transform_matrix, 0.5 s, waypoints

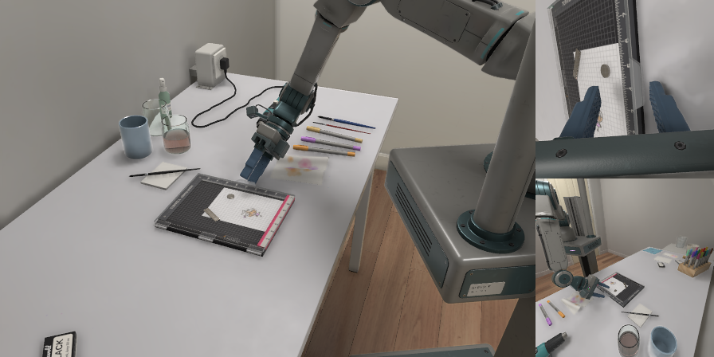R 374 470 795, -49 56 -67, 62 -32 -72, 48. Camera -556 511 1428, 82 -7 -57, -9 -100 0
matrix: 0.615 0.617 -0.492 0.374 0.766 -0.318 0.559 0.470 0.188 -0.720 -0.668 0.795; gripper: 0.048

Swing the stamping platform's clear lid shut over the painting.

matrix: 0.615 0.617 -0.491 0.392 0.766 -0.318 0.559 0.443 0.189 -0.720 -0.668 0.855
